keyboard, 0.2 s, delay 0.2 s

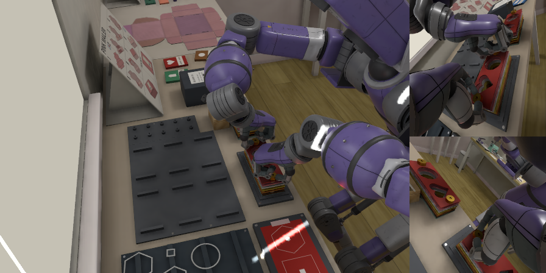R 96 666 771, 2 100 1, 81 -2 59, 7, tips 18 30 106, 18 61 107, 6 43 73, -10 40 65. L 118 665 640, -2 100 1, 83 2 -56, 7, tips 17 -30 106, 18 -62 107, 6 -43 73, -10 -40 65. Base. Camera 717, -4 63 77, 100 7 0

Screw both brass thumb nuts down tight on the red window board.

R> a1 e6 x7 thumb 0 5 -3 index 0 -5 -3 middle 0 0 -3 ring 0 0 -3 L> e6 x7 thumb 1 -5 -3 index 2 4 -3 middle 0 0 -3 ring 0 0 -3
